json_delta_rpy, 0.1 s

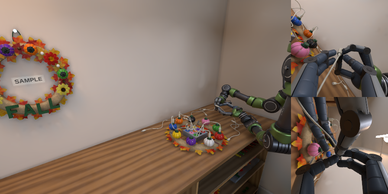R 576 5 171, -27 96 -4, -13 0 99, 0, tips 0 -10 129, 12 10 131, -12 1 127. L 549 -13 159, 88 46 14, 25 -68 69, 16, tips 0 17 146, 12 -16 147, -12 -16 147. Base. Camera -89 1071 630, 81 -50 -31, -53 -85 -3

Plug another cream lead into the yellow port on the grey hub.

{"left": {"rotation": {"roll": -0.4, "pitch": 0.6, "yaw": 0.0}, "grip": 0.07, "thumb": {"thumb_x": 0.0, "thumb_y": -6.5, "thumb_z": 0.0}, "index": {"index_x": 0.0, "index_y": 5.9, "index_z": -0.1}, "middle": {"middle_x": 0.0, "middle_y": 5.5, "middle_z": -0.4}}}
